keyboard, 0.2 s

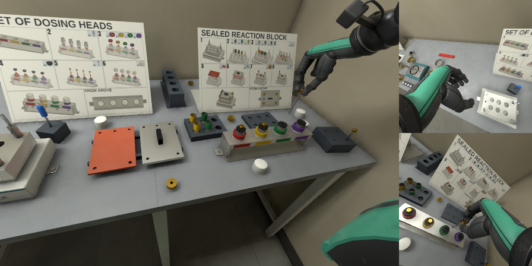R 289 184 405, 0 100 1, -22 -1 98, 5, tips 15 37 124, 24 56 125, 7 59 125, -10 43 56, -22 41 51. L -565 55 213, 35 93 11, 80 -23 -55, 44, tips 15 -17 124, 21 -76 125, 4 -76 125, -12 -76 122, -28 -78 110. Base. Head -26 30. Camera 392, 7 67 74, 99 -10 0

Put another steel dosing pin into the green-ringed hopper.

R> a3 f5 s4 l1 x5 L> x1
